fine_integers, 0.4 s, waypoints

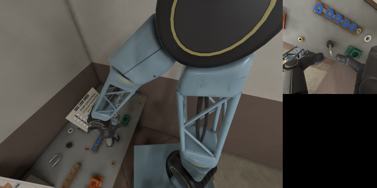R 264 371 136, 6 0 -100, 100 3 6, 32, tips 0 -29 158, 30 122 160, 0 26 160, -30 122 160. Base. Camera 17 200 820, 64 -3 -76, -4 -100 0
26359,37096,13629,21563,22323,636,3180,0,-2876,15768,3035,12160,15977,0,2634,15980,-3034,12159,15979,0,0,0

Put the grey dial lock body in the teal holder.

27320,36413,11849,22028,21844,630,2252,0,-2376,15768,3034,12519,15640,0,2134,15980,-3034,12519,15640,0,0,2
